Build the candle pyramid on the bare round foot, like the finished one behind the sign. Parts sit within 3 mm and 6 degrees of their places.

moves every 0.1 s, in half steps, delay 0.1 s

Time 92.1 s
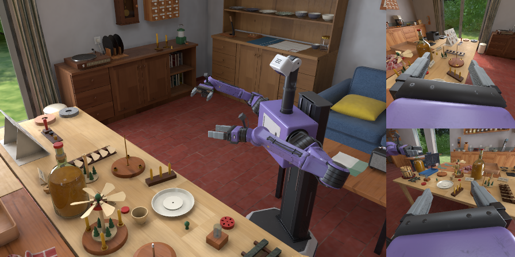C528 R510696716464507407407485535094e608723768 L522682579408507538539519590094e637693506

hold
R492500493500502500500 L503492503499502502500
R478502484499504497500 L507478511501504504500
R454506468496508492500 L516454522502508507500
R430510451493512489500 L522428535502512511500
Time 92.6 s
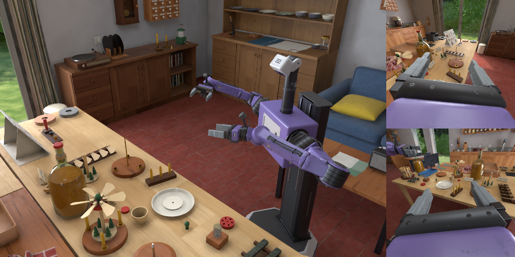C528 R506696713462507408408486537094e606722768 L523679580408505540540519590094e637692506

R410514436492516487500 L531406544503514516500
R399520426492520485500 L540392551504518518500
R394530420494522485500 L549386555506520521500
R395542418496524486500 L558384553506522521500e499482504
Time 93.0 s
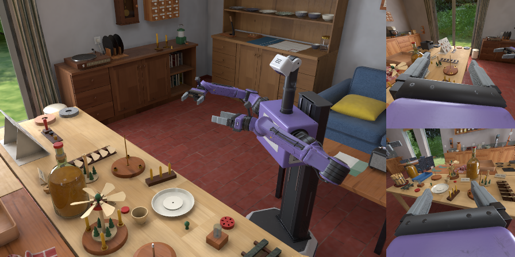C528 R490699702454506411411496546094e595715769 L529662588413496548546521586094e637688508

R399554417498526487500 L566386550507522522500
R406564417501528485500 L572388543509522522500
R412574417503528486500 L580390538509522522500e506498500
R419584420504528487500 L588392532511524525500e504506499
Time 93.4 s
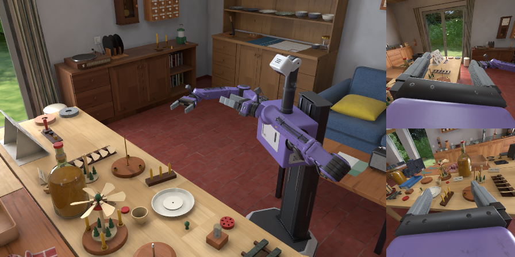C528 R474709688443510419419503558094e582707767 L541643596421483558554524581094e638685508

R428592421506528489500 L589400524511522523500e507510498
R435600423510528491500 L583408516512520521500
R447608425511530491500 L570426511509516518500
R457616426513530492500 L554444510506514513500
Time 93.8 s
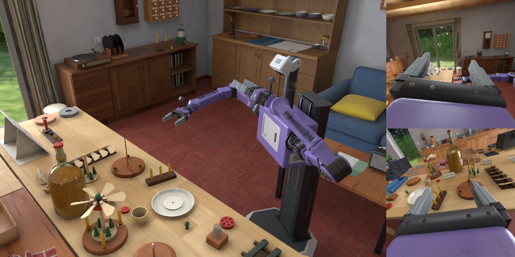C528 R462725675431517429429504570094e568703761 L555627600431470566560526575094e639687508

R469616430513528492500 L533466507503508510500
R478610435513526492500
R484592448512522496500
R490570461510516497500
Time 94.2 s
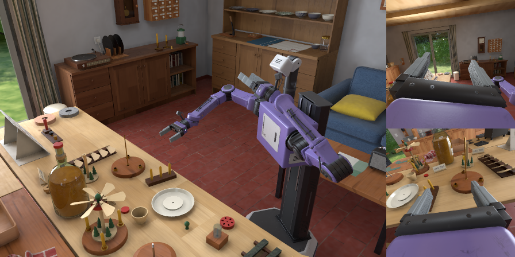C528 R457744664423525442440502580094e557706753 L560623601434466567562527574094e640686508

R495542477505510497500
R499520489
hold
hold
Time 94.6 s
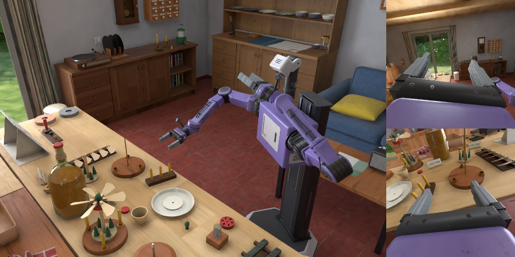C528 R457749661420527446444500583094e554707750 L560623601435466567562527574094e640686508

hold
B501500502
B509500512
B523501529
R496504494 L494502494 B537502547
